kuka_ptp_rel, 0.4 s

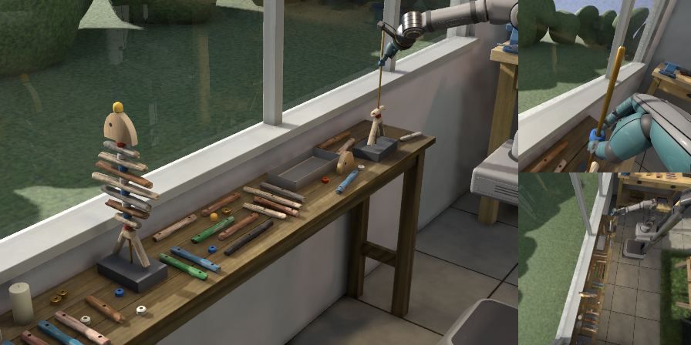R joints 9 12 24 95 125 -56 -52, 573 3 318, 52 11 -85, 21 -98 0, 8, tips 13 24 104, 13 53 105, 6 37 53. Torso joints 517. Base. Camera -447 2008 957, 55 -72 -42, -80 -60 0

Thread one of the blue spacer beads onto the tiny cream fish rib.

PTP_REL {A1 -2.98, A2 7.12, A3 -3.10, A4 8.14, A5 -12.99, A6 6.74, A7 17.44}
GRIP(0.0)
